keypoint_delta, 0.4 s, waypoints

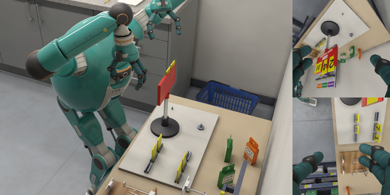R -57 658 958, 6 100 -3, 91 -7 -40, 60, tips 0 -39 145, 12 38 146, -12 38 146. L 81 655 1310, 17 83 -54, 95 -1 30, 99, tips 0 59 146, 12 -57 147, -12 -58 147. Base. Camera 985, 0 60 80, 100 0 0

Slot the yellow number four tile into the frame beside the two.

R495500495494500500502499497t500500500i500501501m500500500 L500500500505499502496499499t500500500i500500500m500500500 B500500500
